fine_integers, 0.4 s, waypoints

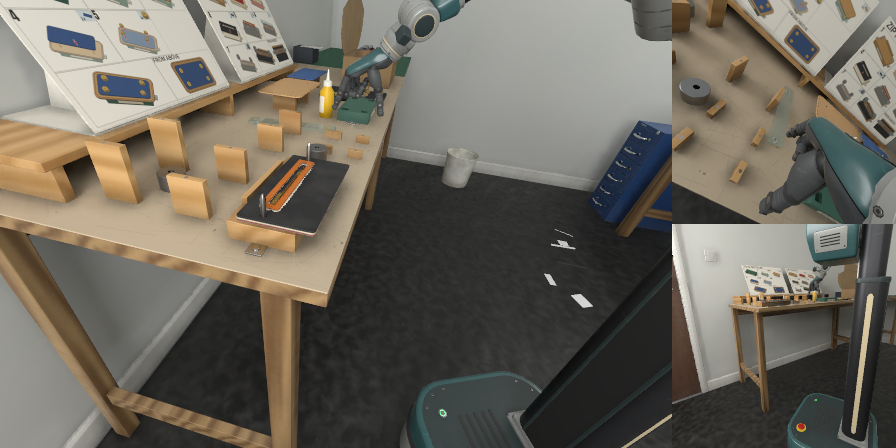R 314 -574 871, -1 -2 -100, 91 -42 0, 69, tips 16 -11 123, 15 104 124, 6 43 74, -10 40 66, -21 39 60. Base. Camera 533 197 1075, -20 -80 -57, -98 19 8
31429,-57425,87117,26370,16922,-331,6935,1556,-1062,12321,1543,10419,12426,611,4328,7386,-980,4007,6582,-2112,3876,5974,0,0,0

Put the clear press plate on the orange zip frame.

32198,-57649,84443,26373,16920,-330,6932,1551,-1072,12317,1547,10432,12432,612,4329,7397,-985,3996,6579,-2082,3882,5981,2,2,-1
